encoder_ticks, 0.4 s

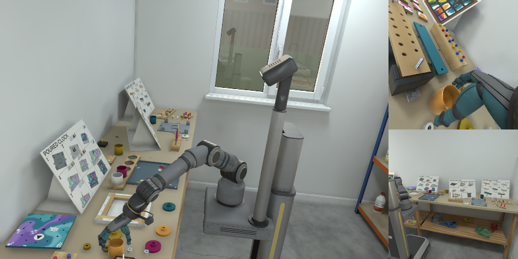R joints -52 49 -1 58 -23 42 40, 476 470 870, 0 0 -100, 91 41 0, 72, tips 13 -3 104, 18 82 105, 4 82 105. Torso joints 447. Base. Camera 222 1328 1625, 3 -94 -34, -99 -6 9
1451,2604,2033,2704,1789,2528,2508,72,13,-3,104,18,82,105,4,82,105,447,0,0,2048

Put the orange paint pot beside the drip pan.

1450,2609,2029,2715,1786,2513,2515,69,13,0,105,18,79,105,4,79,105,447,0,0,2048
